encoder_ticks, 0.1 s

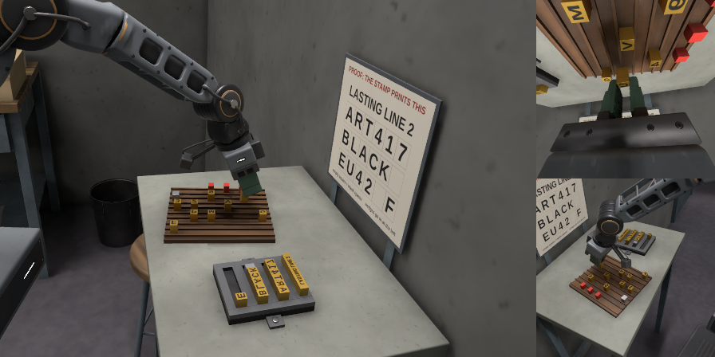R joints -32 36 89 -14 36 32, 563 279 935, 37 6 -93, -17 99 -1, 15. Torso joints 477. Camera 512 -533 1369, 9 89 -45, 99 -6 8
1688,2458,3060,1884,2453,2412,15,477

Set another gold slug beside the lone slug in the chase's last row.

1722,2433,3078,1964,2466,2208,0,477
